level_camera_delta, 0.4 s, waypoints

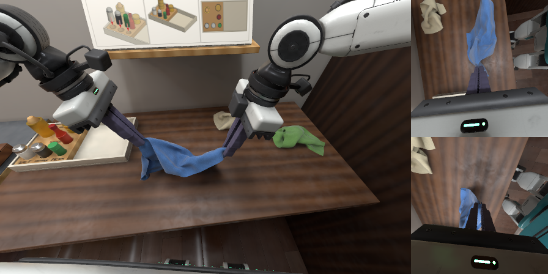R 61 320 238, -25 97 -1, 11 2 -99, 10. L -178 303 255, 33 94 6, 11 2 -99, 2. Base. Head 3 49. Camera 1303, 0 75 66, 100 0 0

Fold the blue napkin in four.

R500440498505499513491 L491446480508501492499 B500500500 E500499
